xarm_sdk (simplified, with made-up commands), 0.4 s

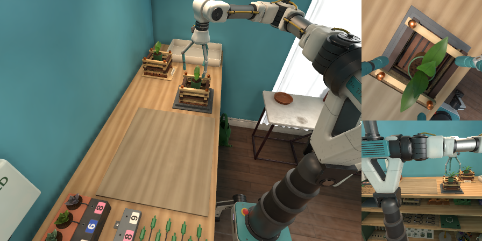R 453 -492 197, 1 0 -100, -100 1 -1, 115, tips 0 -64 200, 55 32 199, -55 32 200. Base. Camera 461 407 721, 5 -70 -71, -99 -10 3
arm.set_servo_cartesian([453.3, -491.6, 196.8, -179.5, -0.2, -90.5])
arm.set_gripper_position(558)
arm.move_thumb(0.0, -63.8, 199.9)
arm.move_index(55.1, 31.8, 199.4)
arm.move_middle(-55.4, 32.0, 199.9)
base.move(0.0, 0.0, 0.0)

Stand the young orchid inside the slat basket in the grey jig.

arm.set_servo_cartesian([453.4, -491.5, 254.2, -179.7, -0.1, -90.5])
arm.set_gripper_position(562)
arm.move_thumb(0.0, -63.4, 199.9)
arm.move_index(55.6, 31.9, 199.3)
arm.move_middle(-55.9, 32.2, 199.8)
